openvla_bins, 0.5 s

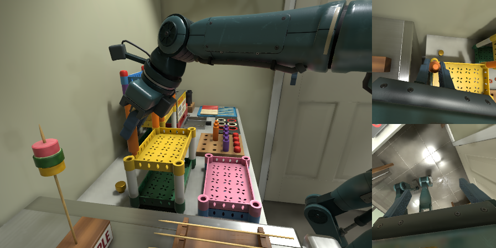R 499 -202 900, 2 93 36, 48 -33 82, 110. L -116 13 409, -53 71 47, 32 -35 88, 21. Base. Camera 379, -2 -93 -36

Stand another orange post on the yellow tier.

128 128 128 128 128 128 255 115 139 143 128 128 128 1 128 128 128
